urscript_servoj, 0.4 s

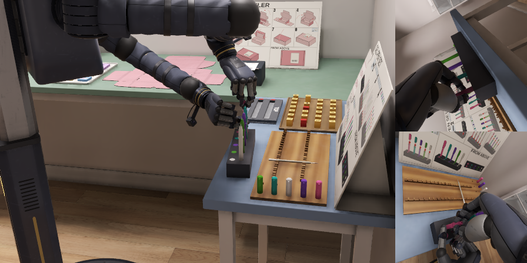R joints 86 28 -105 102 68 -108 156, 495 -181 130, 1 1 -100, 16 -99 0, 2, tips 15 37 124, 23 54 126, 6 54 125, -10 43 56, -22 42 51. L joints 49 15 -90 81 -15 9 -17, 493 -182 66, 72 -64 -26, 67 75 0, 0, tips 15 -36 123, 16 -56 125, 6 -45 63, -10 -43 56, -22 -42 51. Torso joints 741. Base. Camera -205 -1308 615, 40 83 -39, 89 -45 -5
servoj([1.4990, 0.4953, -1.8400, 1.7863, 1.1785, -1.8764, 2.7256]) # right
rq_move(250) # right
set_thumb([0.015, 0.037, 0.124]) # right
set_index([0.023, 0.054, 0.126]) # right
set_middle([0.006, 0.054, 0.125]) # right
set_ring([-0.010, 0.043, 0.056]) # right
set_little([-0.022, 0.042, 0.051]) # right
servoj([0.8478, 0.2658, -1.5639, 1.4086, -0.2648, 0.1637, -0.2891]) # left
rq_move(255) # left
set_thumb([0.015, -0.036, 0.123]) # left
set_index([0.016, -0.056, 0.125]) # left
set_middle([0.006, -0.045, 0.063]) # left
set_ring([-0.010, -0.043, 0.056]) # left
set_little([-0.022, -0.042, 0.051]) # left
set_torso([0.741])
set_base([0.000, 0.000, 0.0000])

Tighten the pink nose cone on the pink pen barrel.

servoj([1.5044, 0.4863, -1.8455, 1.7703, 1.2050, -1.8794, 2.7371]) # right
rq_move(225) # right
set_thumb([0.015, 0.032, 0.125]) # right
set_index([0.023, 0.060, 0.126]) # right
set_middle([0.006, 0.060, 0.125]) # right
set_ring([-0.010, 0.042, 0.056]) # right
servoj([0.8453, 0.2673, -1.5619, 1.4082, -0.2659, 0.1658, -0.2906]) # left
set_thumb([0.019, -0.057, 0.115]) # left
set_index([0.020, -0.036, 0.116]) # left
set_little([-0.022, -0.042, 0.050]) # left
